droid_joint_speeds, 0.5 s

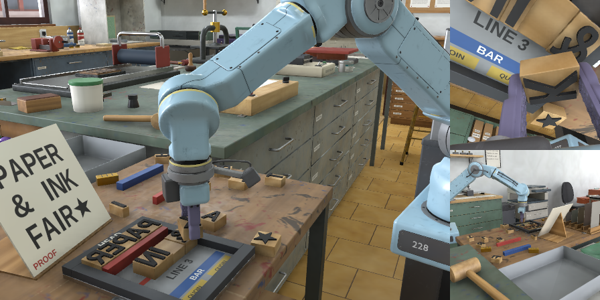R joints 31 47 5 76 -23 69 -11, 598 -290 64, -2 1 -100, -54 -84 1, 41. Torso joints 489. Base. Camera 1044 132 388, -74 -60 -30, -63 78 0

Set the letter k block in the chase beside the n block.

[-0.07, 0.49, 0.20, -1.00, -0.43, 0.65, -1.38, 0.51, 0.000, 0.000, 0.000, 0.000]
